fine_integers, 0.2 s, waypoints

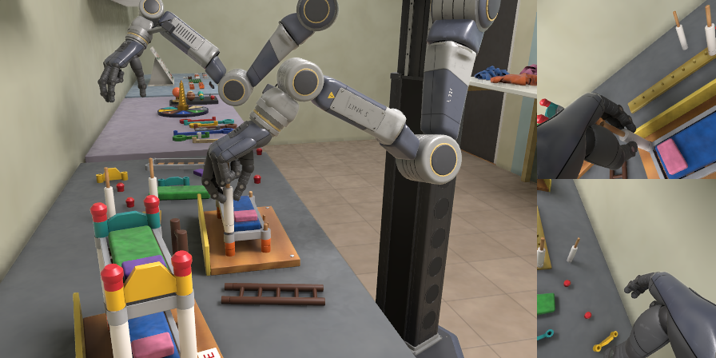R 521 -462 253, 0 -1 -100, 96 28 0, 87, tips 15 -4 124, 24 98 125, 6 98 125, -10 41 66, -21 39 60. L 534 77 137, 4 -3 -100, -91 40 -5, 11, tips 14 -34 124, 24 -60 125, 5 -60 124, -10 -43 56, -22 -41 52. Base. Camera 929 761 426, -55 -78 -32, -82 58 -1
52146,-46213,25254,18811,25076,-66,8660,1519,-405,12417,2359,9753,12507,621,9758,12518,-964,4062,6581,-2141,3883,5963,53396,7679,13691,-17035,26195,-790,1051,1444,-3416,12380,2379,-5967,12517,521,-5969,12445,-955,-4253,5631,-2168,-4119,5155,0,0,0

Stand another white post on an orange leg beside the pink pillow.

52237,-46217,25260,18812,25082,-71,8681,1485,-396,12418,2355,9757,12507,617,9802,12516,-964,4062,6587,-2124,3885,5973,53404,7681,13717,-17056,26219,-754,1540,1444,-3117,12380,2379,-6367,12517,521,-6369,12446,-963,-4119,5614,-2134,-4122,5161,8,1,0
